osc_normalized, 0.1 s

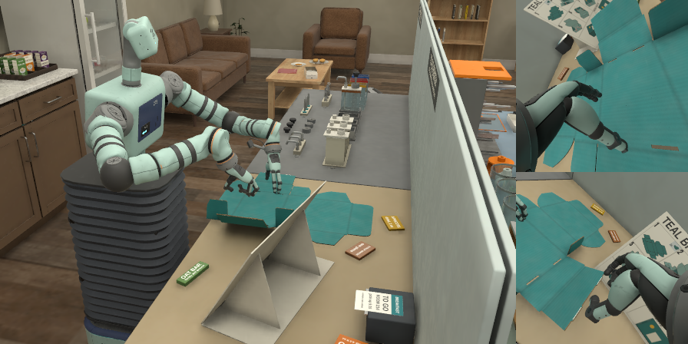R 506 -237 178, -22 16 -96, 98 7 -21, 28, tips 13 11 91, 13 68 92, 5 36 62. L 530 88 63, -10 3 -99, -54 84 8, 81, tips 13 11 103, 17 -89 104, 3 -89 105. Base. Camera 909 -1549 878, -23 88 -41, 97 25 -1

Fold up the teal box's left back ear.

[-0.002, 0.034, 0.008, -0.014, -0.074, 0.186, 0.29, 0.000, 0.000, 0.000, 0.000, 0.000, 0.000, 0.000, 0.000, 0.000, 0.033, 0.059, 0.014, 0.011, 0.025, 0.200, -1.00, 0.000, 0.000, 0.000, 0.000, 0.000, 0.000, 0.000, 0.000, 0.000, 0.000, 0.000, 0.000]
